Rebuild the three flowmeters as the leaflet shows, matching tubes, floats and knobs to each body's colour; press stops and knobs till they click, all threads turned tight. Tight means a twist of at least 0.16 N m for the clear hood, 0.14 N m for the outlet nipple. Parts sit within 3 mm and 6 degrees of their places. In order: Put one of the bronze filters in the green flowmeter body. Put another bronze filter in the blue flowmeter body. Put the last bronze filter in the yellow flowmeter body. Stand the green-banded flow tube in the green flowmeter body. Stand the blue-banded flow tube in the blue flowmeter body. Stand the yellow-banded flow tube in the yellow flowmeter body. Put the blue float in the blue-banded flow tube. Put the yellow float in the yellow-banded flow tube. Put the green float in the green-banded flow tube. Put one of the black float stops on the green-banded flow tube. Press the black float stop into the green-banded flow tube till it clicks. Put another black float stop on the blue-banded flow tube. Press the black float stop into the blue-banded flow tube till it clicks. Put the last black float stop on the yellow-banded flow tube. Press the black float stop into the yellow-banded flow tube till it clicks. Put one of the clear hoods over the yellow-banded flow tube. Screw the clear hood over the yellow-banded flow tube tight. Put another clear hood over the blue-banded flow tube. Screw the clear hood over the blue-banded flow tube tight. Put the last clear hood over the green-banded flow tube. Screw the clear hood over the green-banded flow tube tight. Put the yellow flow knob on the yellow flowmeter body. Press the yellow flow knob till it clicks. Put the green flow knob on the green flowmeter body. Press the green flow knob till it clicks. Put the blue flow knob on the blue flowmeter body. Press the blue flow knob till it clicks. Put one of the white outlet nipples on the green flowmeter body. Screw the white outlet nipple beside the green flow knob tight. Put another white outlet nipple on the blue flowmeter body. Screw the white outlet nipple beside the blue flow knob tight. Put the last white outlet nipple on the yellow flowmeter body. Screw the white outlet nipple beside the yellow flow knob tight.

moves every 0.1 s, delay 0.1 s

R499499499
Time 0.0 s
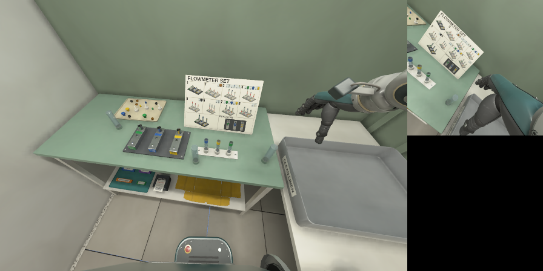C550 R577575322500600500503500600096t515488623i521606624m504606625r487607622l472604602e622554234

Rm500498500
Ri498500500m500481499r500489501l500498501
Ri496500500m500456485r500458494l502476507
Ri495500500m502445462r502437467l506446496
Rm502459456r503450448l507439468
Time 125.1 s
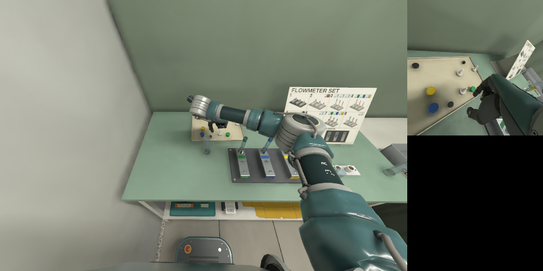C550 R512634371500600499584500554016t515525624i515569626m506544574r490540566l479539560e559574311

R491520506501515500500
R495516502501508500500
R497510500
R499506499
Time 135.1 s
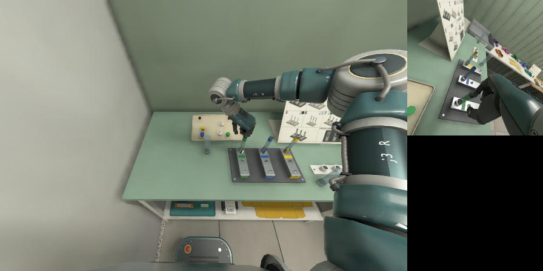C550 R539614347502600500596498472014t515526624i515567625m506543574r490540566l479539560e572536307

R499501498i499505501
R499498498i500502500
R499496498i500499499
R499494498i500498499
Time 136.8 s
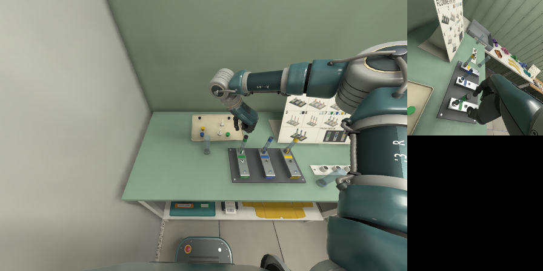C550 R538607346500600499596500473015t515526624i515568625m506543574r490540566l479539560e573533305

B500500540
B500500552
B499500562
B499500571
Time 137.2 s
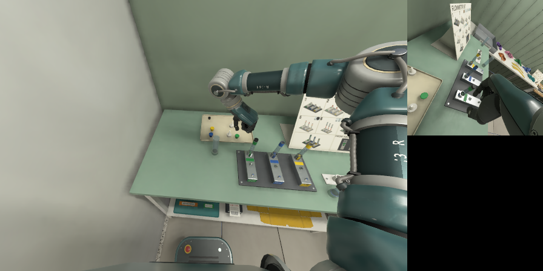C550 R538607346500600499596500473015t515526624i515568625m506543574r490540566l479539560e573533305

B499501577
B500501580
B500500580
B500500578
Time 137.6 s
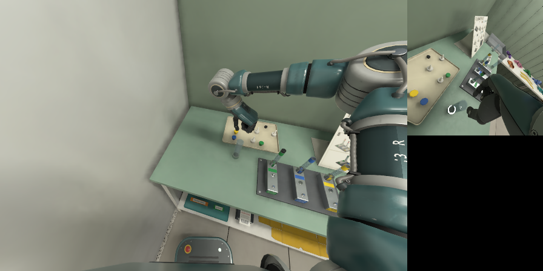C550 R538607346500600499596500473015t515526624i515568625m506543574r490540566l479539560e573533305

B499500573
B499500566
B500500557
B500500546
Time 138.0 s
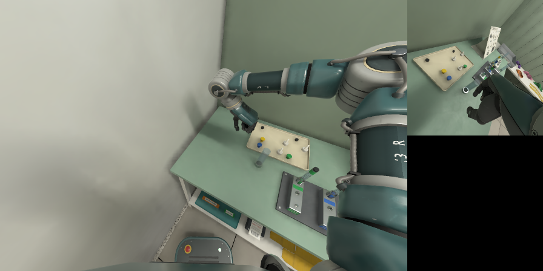C550 R538607346500600499596500473015t515526624i515568625m506543574r490540566l479539560e573533304

B500500533
B500500520
hold
hold
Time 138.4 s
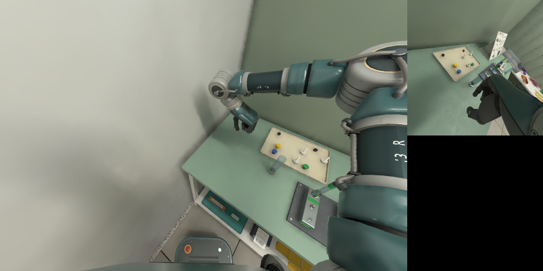C550 R539607346500600499596499473015t515526624i515568625m506543574r490540566l479539560e574533305

hold
hold
hold
R499494499t500499500i500501500
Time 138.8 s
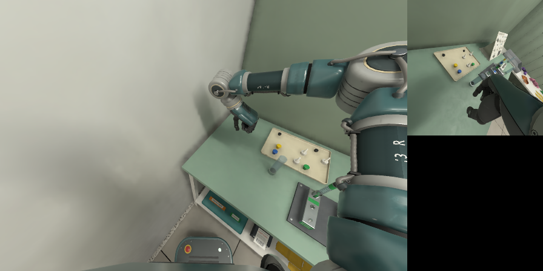C550 R538607346500600499596500473015t515526624i515568625m506543574r490540566l479539560e573533305

R501489499e499489497
R509485503500498500500e501482493
R519487508500496500500e507486491
R531495514500494500500
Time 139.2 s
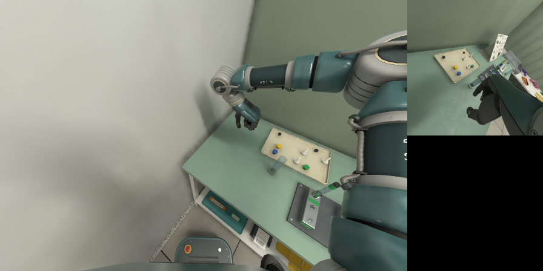C550 R541603347500600499597500475016t515525624i515569625m506543574r490540566l479539560e573529303

R540505518500493500500
R545513520500491500500
R545517520501490500500
R544519519501489499500
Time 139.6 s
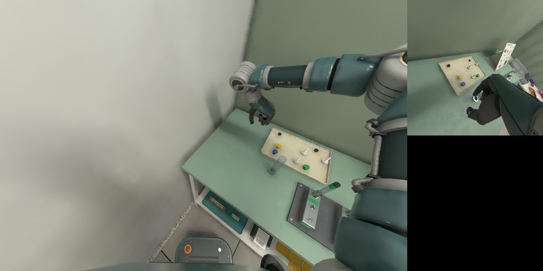C550 R558606355500600499599500485016t515525624i515569625m506543574r490540566l479539560e581529299

R543520519501489499500
R543520520501489500500e518519493
R543522520501488500500e519525493
R543523520501488500500e519529492
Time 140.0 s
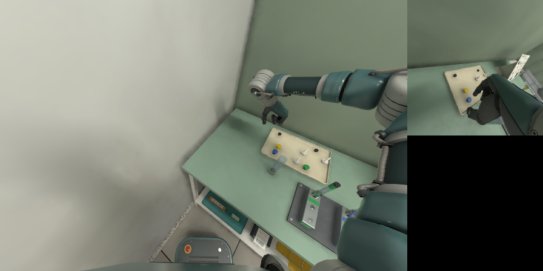C550 R576614363500600499600500501016t515525624i515569625m506543574r490540566l479539560e588535296

R543524519501488499500e515526493
R542524519501489499500
R541525518501489500500
R538526517501490500500
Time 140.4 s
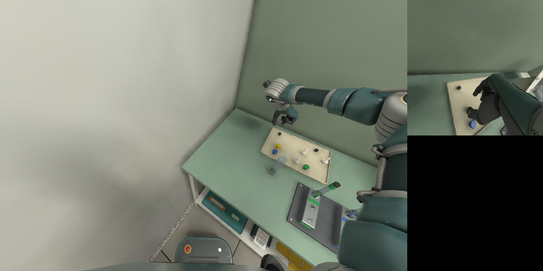C550 R594624371500600499599500517016t515525624i515569625m506543574r490540566l479539560e594545293

R534527516501492500500
R527526513501493500500
R520525510501495500500
R512522505501496500500
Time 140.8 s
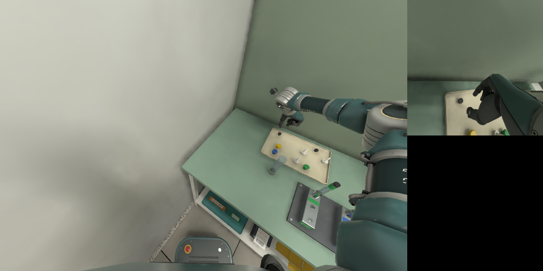C550 R608635377500600499596500528016t515525624i515569625m506543574r490540566l479539560e594552294

R505519502
R500513500501499499500
R498508500
R498504499
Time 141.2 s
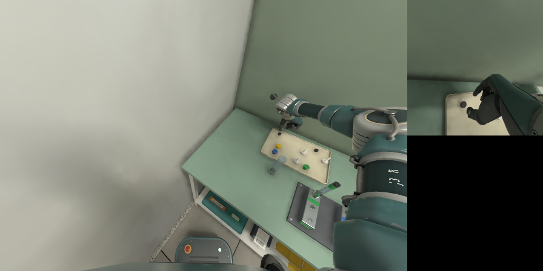C550 R610643379500600499595500531016t515525624i515569625m506543574r490540566l479539560e593557295

hold
hold
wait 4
R500498498
hold
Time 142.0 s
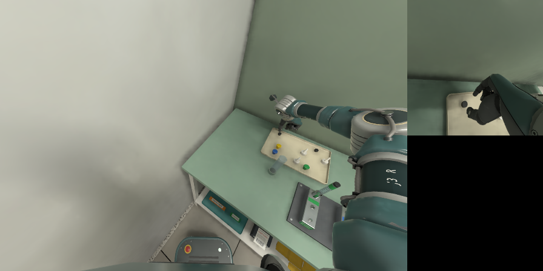C550 R610644379501600499595499531016t515525624i515569625m506543574r490540566l479539560e593558295

hold
hold
R498503500
R498508500
R497514500
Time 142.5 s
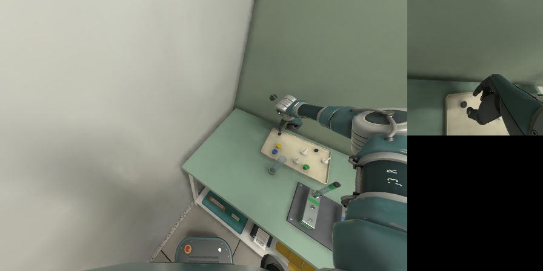C550 R611644379501600500595499531016t515525624i515569625m506543574r490540566l479539560e593558295

R498517500
R498516500
R498514499t500502500i500497500
R499509499t500504500i500495500
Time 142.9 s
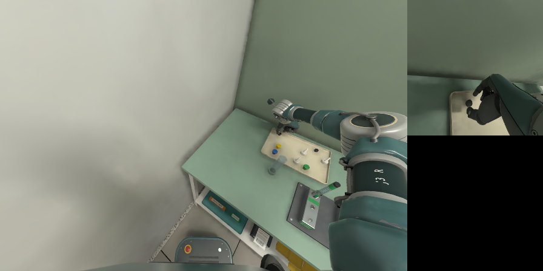C550 R610650379501600499595500531016t515525624i515569625m506543574r490540566l479539560e590562297

R499506498t500504500i500495500
Rt500504500i500495500
Rt500504500i500495500
Ri500495500
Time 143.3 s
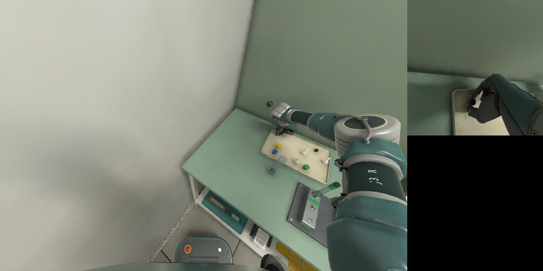C550 R610654379501600499595500531010t515529624i515564626m506543574r490540566l479539560e589564298

Rt500504500i501494500
R499499499t500501500i500497499
Rt500505499i501494498m500500499r500500499l500500499
Rt501507497i501493497m500500497r500500497l501500497
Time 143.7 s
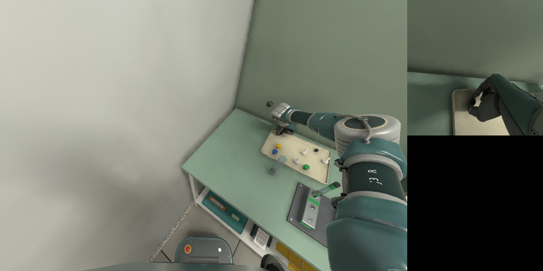C550 R610653379501600500595499531006t515531625i516560626m506543574r490540566l479539560e589564298

Rt501509498i501493498
R499498499m500500497r500500497l501501497
R499493499m500500497r500500497l500500498
R498487498m500500497l500500498
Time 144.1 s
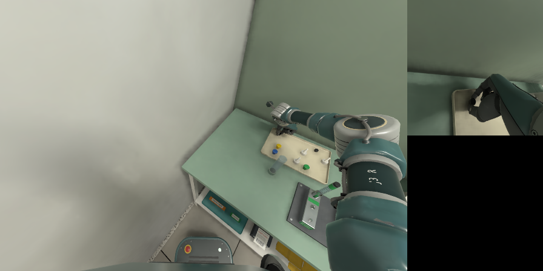C550 R610654379501600499595499531005t515531624i516560625m506544571r490540563l479539557e589564298

R496479492i501492498m500500497r500500497l500500498
R493473484
R488468475m500500497r500501498l500501498e524480479
R484466467e527482473
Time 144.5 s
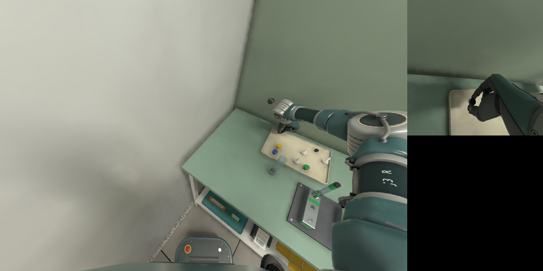C550 R609646377501600500595499531005t515532625i516560626m506544568r490540559l479540554e594559294

R481466462e526482471
R480467459m500501498r499501499l500501499e523482471
R479469458
R479471458
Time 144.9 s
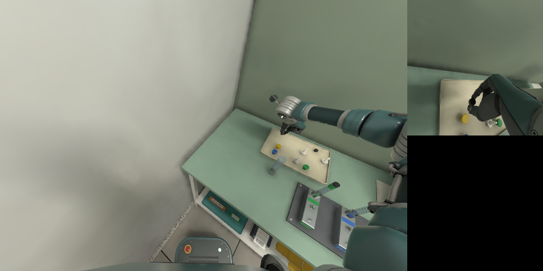C550 R602633363501600500595499531005t515532625i516560626m506544565r490541558l478541553e604551283

R479473459
R480476461
R482480465
R485485469
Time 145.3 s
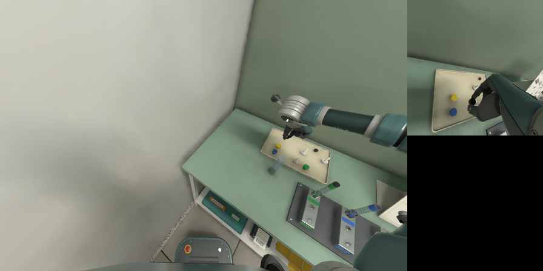C550 R594622347501600501595499531006t515532625i516560626m506545564r490542557l478541552e611547272

R487491475
R490497480
R493502487
R496504493
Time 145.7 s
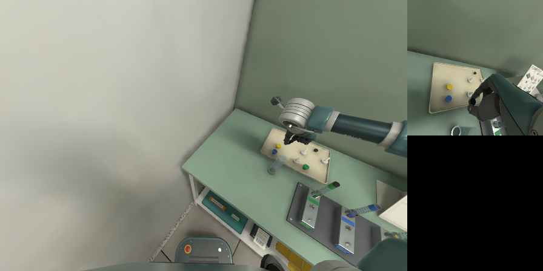C550 R589618337501600500595499531006t515532625i516560626m506545564r490542557l478541552e614547266

R498503497
hold
hold
hold
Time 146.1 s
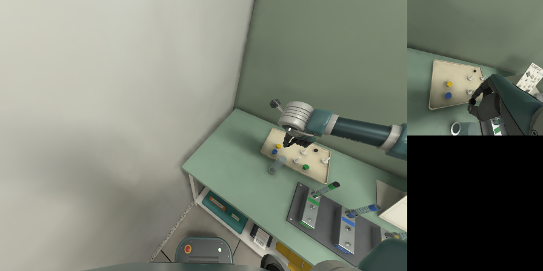C550 R588619335501600500595500531006t515532625i516560626m506545564r490542557l478541552e614547266

B499498499
B496493496
B491484491
B485475486
B481467482
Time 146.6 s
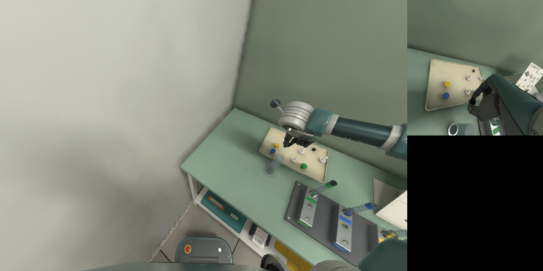C550 R589619335501600499595499531006t515532625i516560626m506545564r490542557l478541552e616547265

B477461479
B475457476
B473454474
B472453474
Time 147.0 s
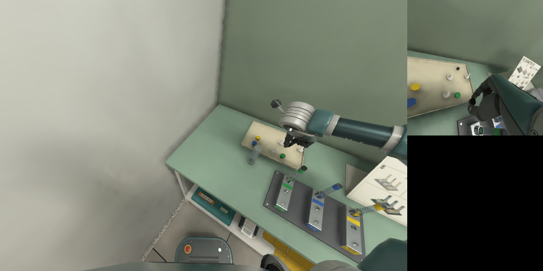C550 R588619335500600500595500531006t515532625i516560626m506545564r490542557l478541552e615548265

B471453474
B473455475
B475458476
B478463479
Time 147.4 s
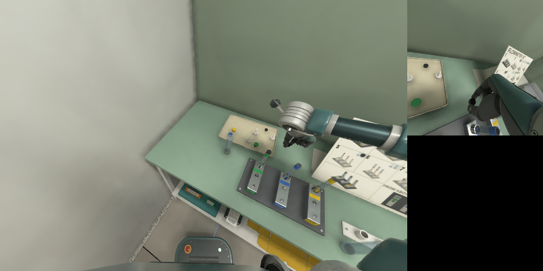C550 R588619335500600500595500531006t515532625i516560626m506545564r490542557l478541552e614547266

B482469483
B486477487
B491485491
B496493496
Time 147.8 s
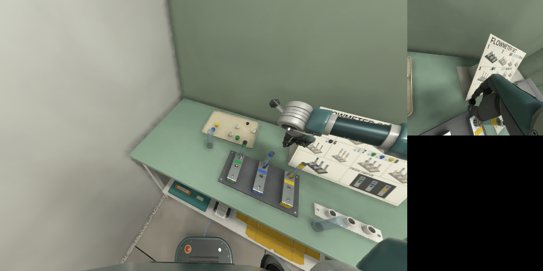C550 R587619335500600500595500531006t515532625i516560626m506545564r490542557l478541552e613547267

hold
hold
hold
hold
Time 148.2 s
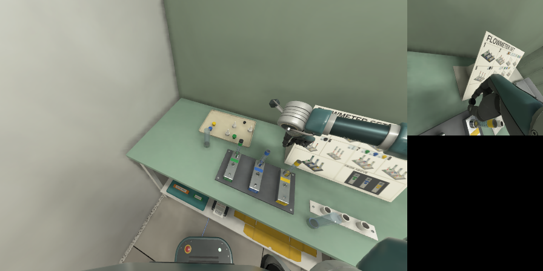C550 R587619335501600499595500531006t515532625i516560626m506545564r490542557l478541552e614547266

hold
hold
hold
hold
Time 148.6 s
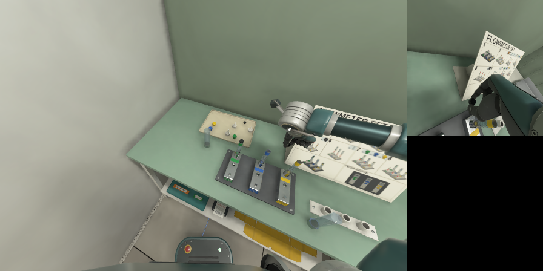C550 R588619335500600500595500531006t515532625i516560626m506545564r490542557l478541552e614547266

R499494499
R497487498500503500500
R488482494500511500500
R476481490500521500500
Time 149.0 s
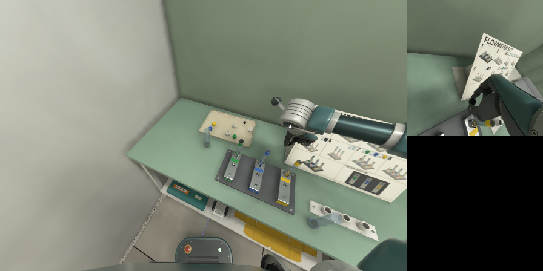C550 R587616335500600499596500528006t515532625i516560626m506545564r490542557l478541552e614547266

R467483487500530499500
R462486485500536499500e477487536
R462489484500536500500e472476534
R466492485500531500500e475478527
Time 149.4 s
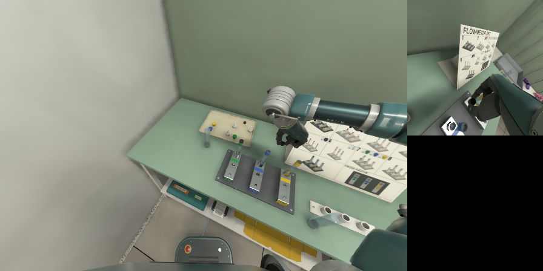C550 R574610329501600500599499485006t515532625i516560626m506545564r490542557l478541552e608543277

R475499488499523500500e482489519
R483507491499515500500
R491510495
R496508498500502500500
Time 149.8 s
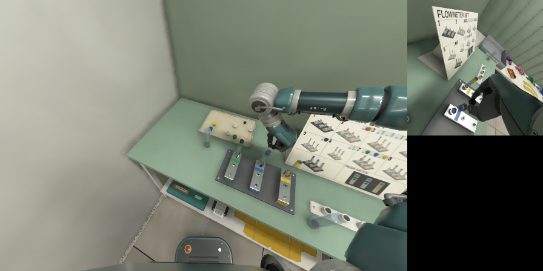C550 R566610325501600500590499457006t515532625i516560626m506545564r490542557l478541552e600537286

R498504499
hold
hold
hold
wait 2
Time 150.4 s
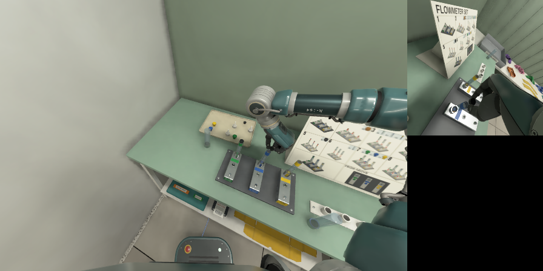C550 R565612325501600500590499457006t515532625i516560626m506545564r490542557l478541552e599538287

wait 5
R498501500
R498502500
R497504501
R497504501
R498504501
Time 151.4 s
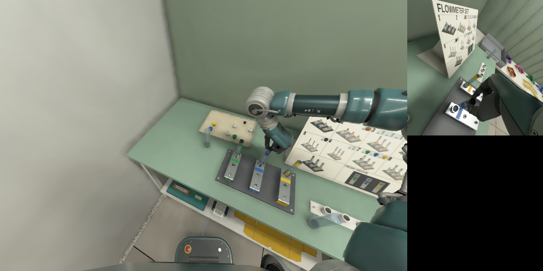C550 R564613326501600500590499457006t515532625i516560626m506545564r490542557l478541552e599539287

R498503500
R498503500
R499504499
R499505499
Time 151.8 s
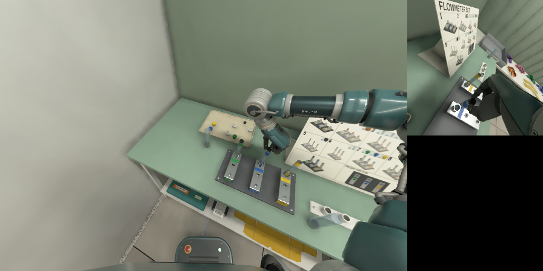C550 R564615327501600500590499457006t515532625i516560626m506545564r490542557l478541552e598539288

R499505499
R499503499
hold
hold
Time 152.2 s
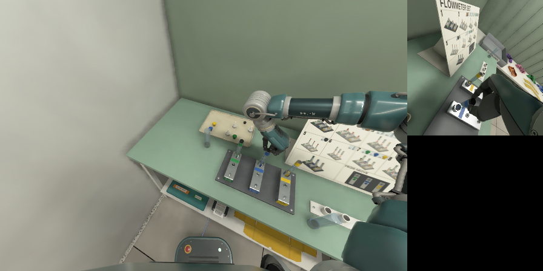C550 R564617326501600500590499457006t515532625i516560626m506545564r490542557l478541552e598540289

hold
Rt501504499i501497499
Rt500501500i500499500
Rt500499500i500501500
Rt500498500i500501500
Rt500498500i500502500
Rt500497500i499503500
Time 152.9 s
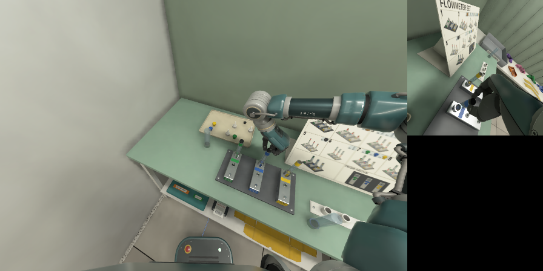C550 R564617326501600500590499457008t515530625i516561626m506545564r490542557l478541552e598540289

Rt500495500i499507500m500500502r500500502l500500502
Rt500497500m500497504r500500504
Ri500503499m500498505r500499503l501497504
Rm500500503r500500502l500499503
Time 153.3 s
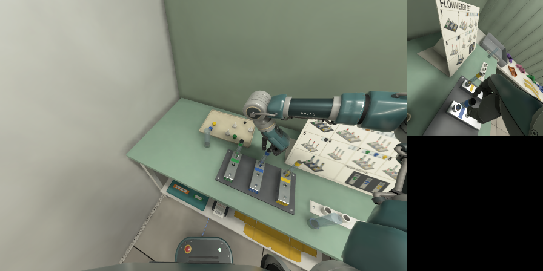C550 R564617326501600500590499457015t515526625i515567626m506544566r490541559l478541554e598540289

Rm500500502r500500502l500500503
Rm500500502r500500502l500500503
Rm500500502r500500502l501500502
Rm500500502r500500502
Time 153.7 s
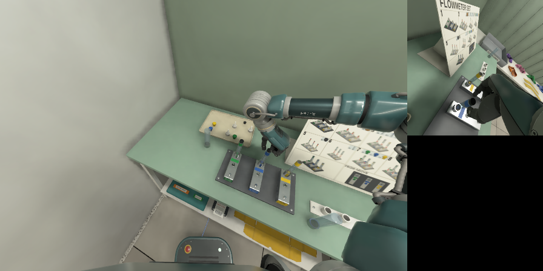C550 R564617326501600500590499457015t515526625i515568625m506543570r490541563l478540558e598540289

Rm500500502r500500502l501500501
Rm500500502
R499498499m500500502r500500501l500499501
R499495499m500501502r500499501
R498492499
R497489499
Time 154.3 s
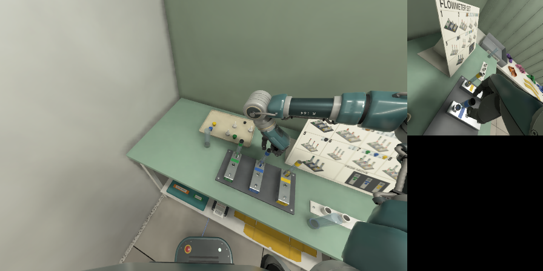C550 R564616327501600500590499457015t515526625i515568625m506543573r490541565l478539560e598540288

R495490500500501500500
R492493502
R489497504500500501500
R488499504
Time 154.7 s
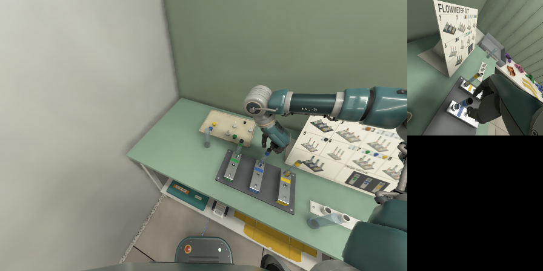C550 R563613327500600500590499456015t515526625i515568625m506543574r490540566l478539560e597539289

R490501503
R493502501
R496503500
R497503499
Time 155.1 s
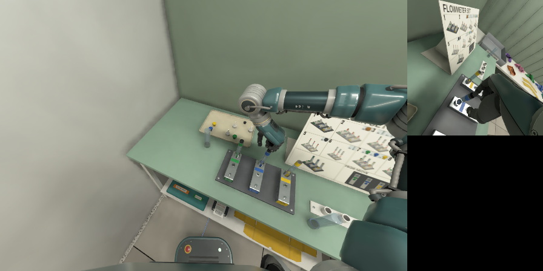C550 R559613329500600500590500457015t515526625i515568625m506543574r490540566l478539560e595539291

R498504499
R499505499
R499507499
R499509499
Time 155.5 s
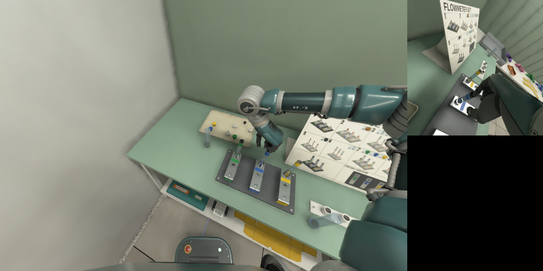C550 R559614329500600500590500457014t515526625i515567625m506543574r490540566l478539560e595539292

R499510499i499502501
R500511499i499503502
Ri499505502
Ri499507503
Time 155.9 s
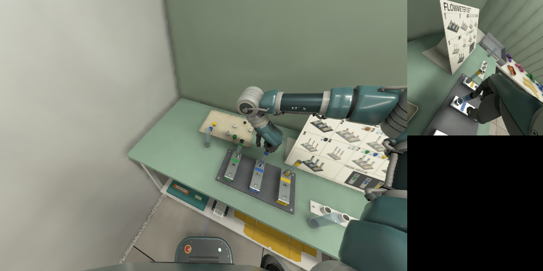C550 R559615330501600500590499457013t515526625i515563624m506543574r490540566l478539560e594540293

Ri499509503
Ri498511503
Ri498512503
Ri498513503
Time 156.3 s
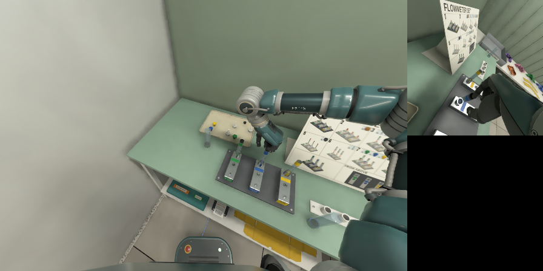C550 R559615330501600500590499457012t515526625i516562624m506543574r490540566l478539560e595540293

R499509498i498514503
R499506498i499513503
R499503499i499510502
R499500499
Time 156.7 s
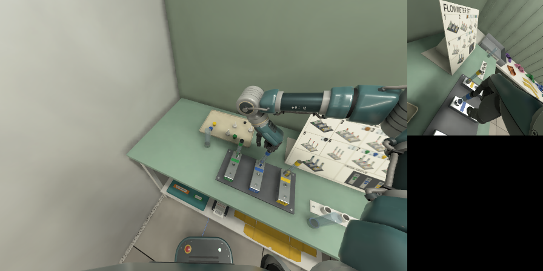C550 R559614330501600500590499457016t515526625i514571626m506544574r490540566l478539560e595540293

R499498498i500502500
R499496498t500502499i500496499
R499492499t500499500i501498499e501492497
R499488501500498500500i501496499e498487498
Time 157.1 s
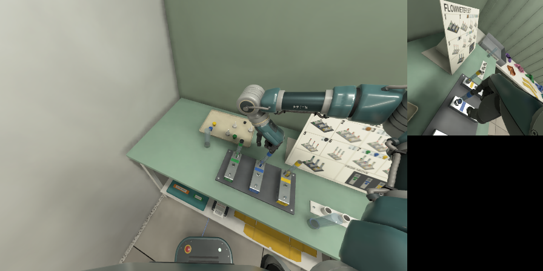C550 R559613329500600499590500457018t515526625i514575627m506544574r490540566l478539560e594539292

R499488510500494500500i501496499e493484501
R500491522500489500500i500496499e490488505
R501498536500483500500e488495509
R501506545500478500500e487503512
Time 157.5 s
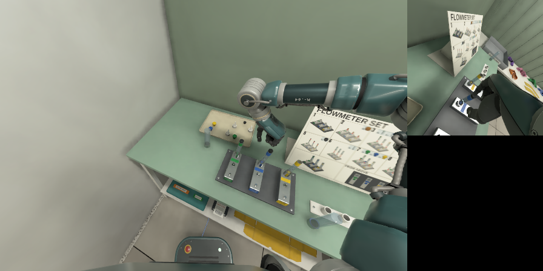C550 R559609334500600499593500464017t515525625i515570626m506544574r490540566l478539560e592534293

R501512550500473500500e487505512
R501515551501470500500e490513512
R502517551501467500500
R502519550501466500500
